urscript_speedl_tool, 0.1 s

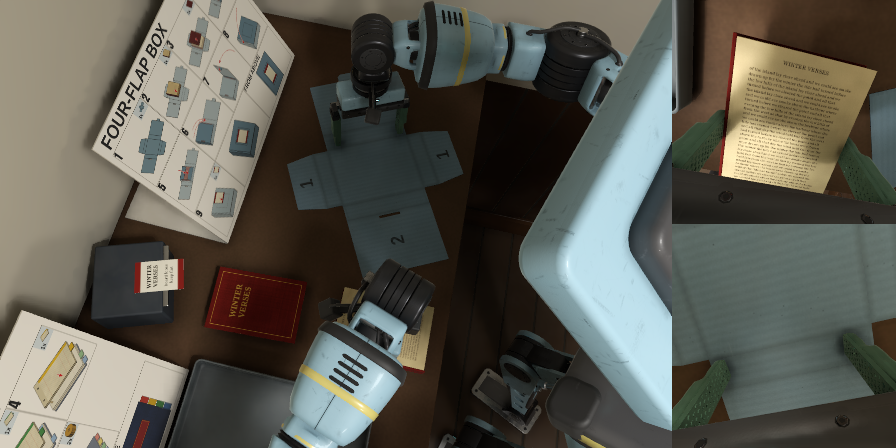R 86 928 567, 4 98 -18, -97 0 -23, 110. L 96 885 184, 1 100 1, 22 -1 97, 103. Base. Camera 943, 2 93 38, 100 -3 0

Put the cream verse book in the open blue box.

speedl(in_tool([0.059, 0.016, 0.011, -0.03, -0.05, 0.19]), a=5) # right
rq_move(0) # right
speedl(in_tool([0.000, 0.000, 0.000, 0.00, 0.00, 0.00]), a=5) # left
rq_move(35) # left
set_base([0.000, 0.000, 0.00])
